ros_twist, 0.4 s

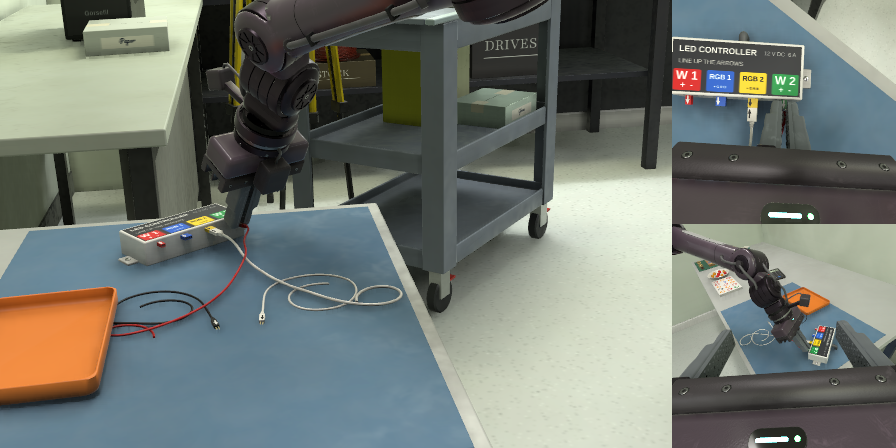R 462 -180 296, 37 89 -26, 92 -39 -4, 110. L 583 -1 36, 33 -38 -87, -76 -65 0, 4. Camera 427 1053 400, 3 -94 -34, -100 -2 -4

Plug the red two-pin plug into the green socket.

right_twist: {linear: {x: 0.000, y: 0.000, z: 0.000}, angular: {x: 0.00, y: 0.00, z: 0.00}}
right_gripper: {position: 0.110}
left_twist: {linear: {x: 0.000, y: 0.000, z: 0.000}, angular: {x: 0.00, y: 0.00, z: 0.00}}
left_gripper: {position: 0.019}
